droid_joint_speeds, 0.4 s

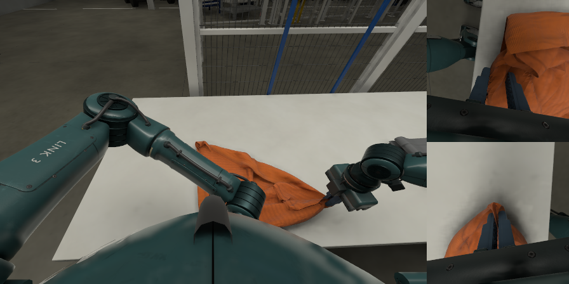R joints 86 84 -114 125 72 -67 -50, 310 -353 868, 1 0 -100, -100 -9 -1, 5. L joints 81 -3 -114 111 72 -72 31, 234 -61 844, 0 0 -100, 100 3 0, 26. Torso joints 435. Base. Head 0 48. Camera 108 0 1361, 67 0 -74, 0 -100 0

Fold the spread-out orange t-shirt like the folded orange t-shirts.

[0.00, 0.00, 0.00, 0.00, 0.00, 0.00, 0.00, 0.99, 0.00, 0.00, 0.00, 0.00, 0.00, 0.00, 0.00, 0.82, 0.000, 0.000, 0.000, 0.000, 0.00, 0.00]
